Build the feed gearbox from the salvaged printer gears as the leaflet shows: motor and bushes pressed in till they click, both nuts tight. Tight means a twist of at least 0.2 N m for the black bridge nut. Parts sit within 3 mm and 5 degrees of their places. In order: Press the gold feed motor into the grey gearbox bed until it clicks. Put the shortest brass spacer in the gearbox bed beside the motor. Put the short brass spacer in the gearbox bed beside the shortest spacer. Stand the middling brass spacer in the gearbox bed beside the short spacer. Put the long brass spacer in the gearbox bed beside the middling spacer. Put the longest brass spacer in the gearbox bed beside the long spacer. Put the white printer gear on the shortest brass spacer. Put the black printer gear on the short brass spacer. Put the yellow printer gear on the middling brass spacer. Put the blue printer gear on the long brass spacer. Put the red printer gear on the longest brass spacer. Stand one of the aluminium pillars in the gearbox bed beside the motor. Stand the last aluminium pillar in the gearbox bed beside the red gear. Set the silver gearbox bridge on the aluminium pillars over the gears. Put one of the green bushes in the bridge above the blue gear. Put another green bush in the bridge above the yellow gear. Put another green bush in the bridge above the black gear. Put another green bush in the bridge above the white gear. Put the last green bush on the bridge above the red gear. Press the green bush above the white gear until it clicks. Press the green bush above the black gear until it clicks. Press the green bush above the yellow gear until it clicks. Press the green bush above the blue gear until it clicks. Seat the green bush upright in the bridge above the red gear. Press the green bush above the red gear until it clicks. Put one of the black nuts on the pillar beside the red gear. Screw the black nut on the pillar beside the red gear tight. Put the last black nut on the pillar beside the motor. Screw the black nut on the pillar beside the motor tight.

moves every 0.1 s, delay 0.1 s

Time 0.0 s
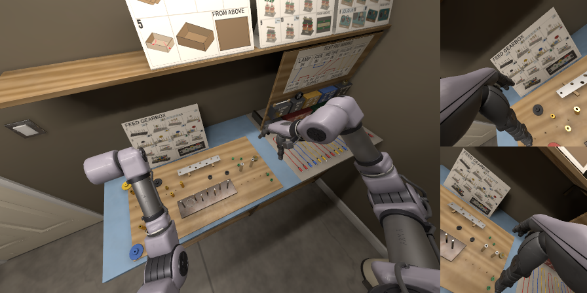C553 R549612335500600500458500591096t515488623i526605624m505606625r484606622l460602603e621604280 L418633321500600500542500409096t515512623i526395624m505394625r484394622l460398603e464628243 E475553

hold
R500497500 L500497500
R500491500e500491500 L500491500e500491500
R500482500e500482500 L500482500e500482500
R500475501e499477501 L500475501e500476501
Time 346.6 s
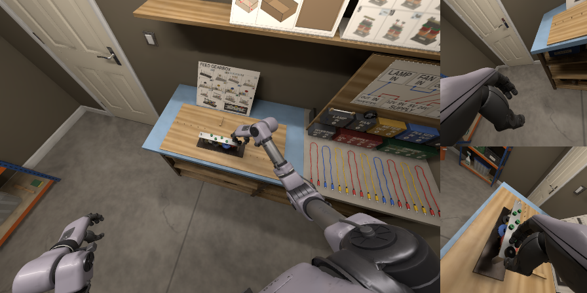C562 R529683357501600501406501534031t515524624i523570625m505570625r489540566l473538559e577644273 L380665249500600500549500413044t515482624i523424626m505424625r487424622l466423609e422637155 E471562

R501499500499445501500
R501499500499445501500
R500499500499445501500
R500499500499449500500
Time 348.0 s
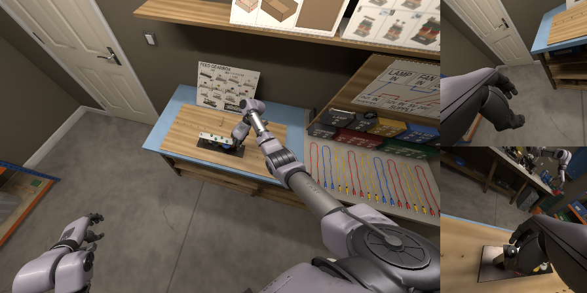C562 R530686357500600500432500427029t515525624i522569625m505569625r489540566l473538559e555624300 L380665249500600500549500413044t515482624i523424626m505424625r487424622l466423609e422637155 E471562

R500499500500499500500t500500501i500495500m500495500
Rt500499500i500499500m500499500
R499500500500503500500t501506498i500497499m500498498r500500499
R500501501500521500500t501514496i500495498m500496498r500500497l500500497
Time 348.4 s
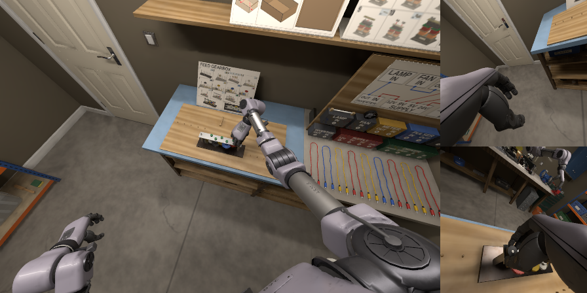C562 R530685357500600500432500427021t515527625i522563625m505564626r489540566l473538559e555624300 L380665249500600500549500413044t515482624i523424626m505424625r487424622l466423609e422637155 E471562

R500501501500541500500t501514496i500494498m500495498
R500500499500552501500t500509498i500494499m500496499r500500497
R499500499500555501500t501510497i499493498m500495498r500500497l500500498
R499500500500555501500t501512497m500494498l500500498
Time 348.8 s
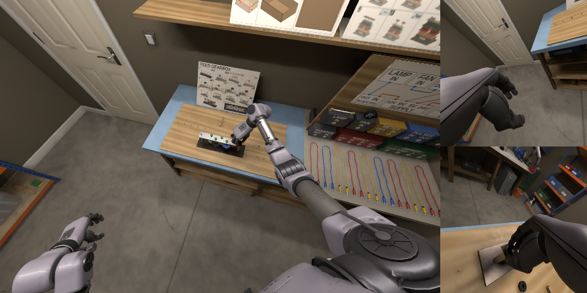C562 R529686357501600500406501467018t515530624i522563625m505563625r489540563l473538556e567634291 L380665249500600500548500413044t515482624i523424626m505424625r487424622l466423609e422637155 E471562

R499501501500556501500t502514496i499492498r500500497l500500498
R499501501501555501500r500500497l500501498
R500500501501555500500l500501498
R500500501501555500500r500501497l500501498
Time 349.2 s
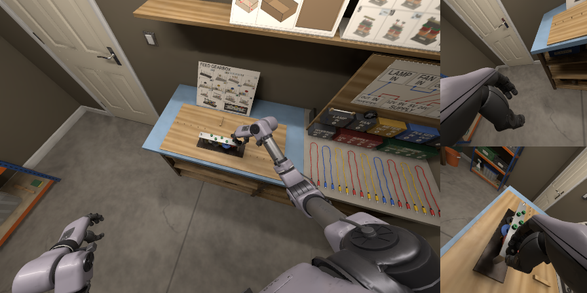C562 R529686357500600499410501543018t515530624i522562625m505563624r489541560l473538554e577644274 L380665249500600500548500413044t515482624i523424626m505424625r487424622l466423609e422637155 E471562

R500501501501555500500
R500501501501555499500
R500501501500556499500i499493497r500501499l500501499
R501500501500555499500
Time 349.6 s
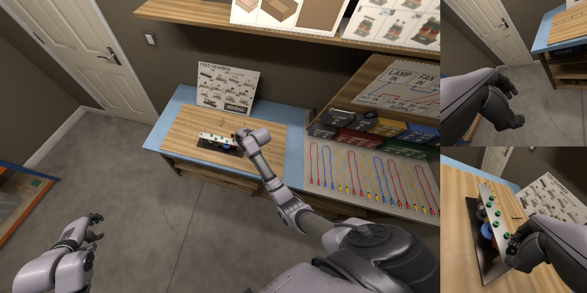C562 R529686358499600500466500594018t515530624i522562625m505563624r488541557l473539552e565650260 L380665249500600500549500413044t515482624i523424626m505424625r487424622l466423609e422637155 E471562

R501501501500554498500
R501501501500555498500
R501500501500555498500
R501500501499555499500
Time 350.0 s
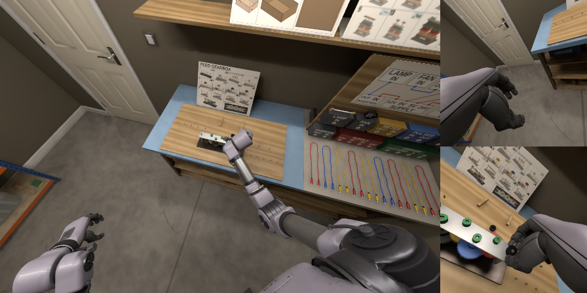C562 R529686358499600500542501591018t515529624i522562624m505562624r488542556l472540551e547649260 L380665249499600500549500413044t515482624i523424626m505424625r487424622l466423609e422637155 E471562

R501500500499554499500
R501500500499554499500
R501500500499554499500
R501500500499554499500
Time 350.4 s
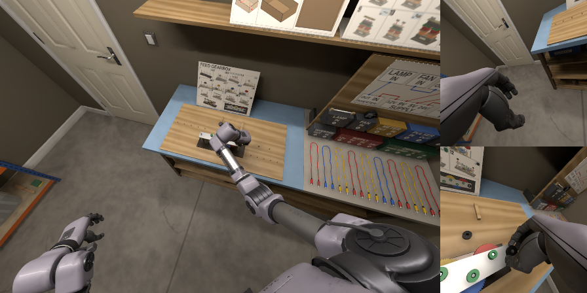C562 R529686358499600500594501534018t515529624i522562624m505562624r488542556l472540551e535640273 L380665249500600500549500413044t515482624i523424626m505424625r487424622l466423609e422637155 E471562

R501500499499552499500
R501500499499534499500
R501500499499513500500
Rt504515496r500501499
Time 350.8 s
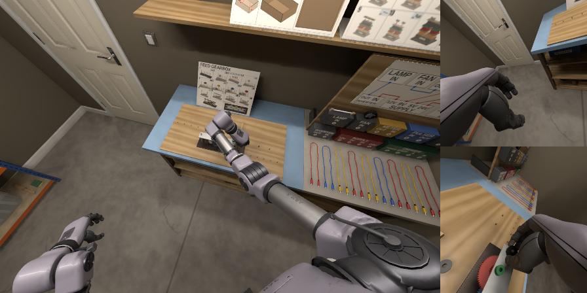C562 R530686358500600501595500470018t514530624i522562624m505563624r488542556l472540551e530627289 L380665249500600500549500413044t515482624i523424626m505424625r487424622l466423609e422637155 E471562

hold
Rt502511497i500495499m500496499
R501500500500499500500t500504499i500498500m500499500r500499501
R501500500500498500500t499500500i500501500m500501500r500499501
